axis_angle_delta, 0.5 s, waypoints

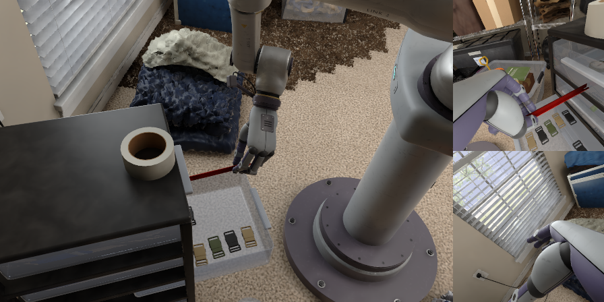R 563 -117 788, 57 72 -40, 72 -67 -20, 106, tips 16 -12 136, 28 115 137, 5 116 138, -18 116 134. L 390 284 548, 28 24 -93, 58 -82 -4, 5, tips 17 -39 136, 23 -63 137, 6 -60 137, -11 -28 71. Camera 206 824 1244, 25 -61 -75, -91 -42 5

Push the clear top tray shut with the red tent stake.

right position: 0.0 0.0 0.0
left position: 0.7 0.6 0.0; rotation: 0.70 -0.53 -0.48 0.2; gripper: 0.0; thumb: 0.2 -3.3 -1.5; index: -0.1 1.7 -0.8; middle: 0.0 1.7 -1.0; ring: 0.0 0.0 0.0
